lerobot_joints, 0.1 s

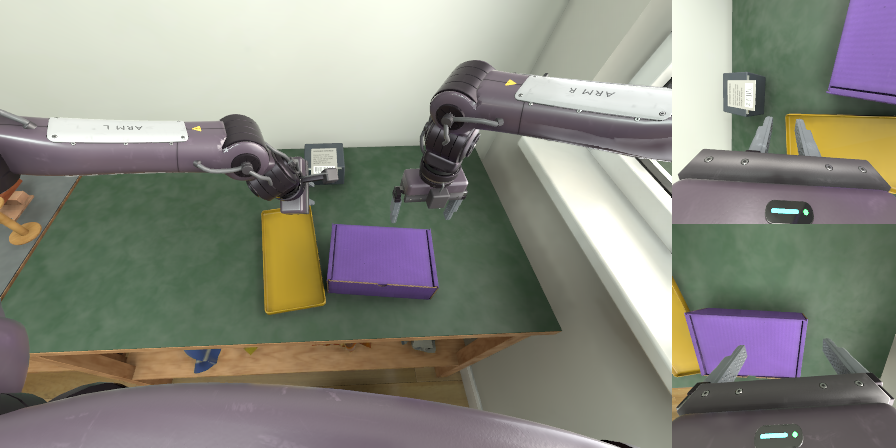R joints 102 27 -113 87 -74 12 139, 531 -140 161, 0 0 -100, 17 -99 0, 110. L joints 96 41 -113 106 -45 -26 60, 578 116 150, 55 -16 -82, -83 -10 -54, 32. Torso joints 789. Base. Head 6 54. Camera 129 7 670, 58 6 -82, 10 -100 0
{"right_j1.pos": 102.3, "right_j2.pos": 27.5, "right_j3.pos": -112.6, "right_j4.pos": 86.7, "right_j5.pos": -73.6, "right_j6.pos": 11.5, "right_j7.pos": 139.2, "right_grip.pos": 100, "left_j1.pos": 95.9, "left_j2.pos": 41.4, "left_j3.pos": -112.8, "left_j4.pos": 105.6, "left_j5.pos": -44.9, "left_j6.pos": -25.7, "left_j7.pos": 60.4, "left_grip.pos": 29, "t1.pos": 788.8, "forward.pos": 0.0, "left.pos": 0.0, "turn_left.pos": 0.0, "pan.pos": 5.6, "tilt.pos": 54.3}

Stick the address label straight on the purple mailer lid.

{"right_j1.pos": 102.3, "right_j2.pos": 27.5, "right_j3.pos": -112.6, "right_j4.pos": 86.8, "right_j5.pos": -73.6, "right_j6.pos": 11.5, "right_j7.pos": 139.1, "right_grip.pos": 100, "left_j1.pos": 94.5, "left_j2.pos": 45.2, "left_j3.pos": -114.9, "left_j4.pos": 107.1, "left_j5.pos": -32.4, "left_j6.pos": -30.3, "left_j7.pos": 49.6, "left_grip.pos": 29, "t1.pos": 788.9, "forward.pos": 0.0, "left.pos": 0.0, "turn_left.pos": 0.0, "pan.pos": 5.6, "tilt.pos": 54.3}
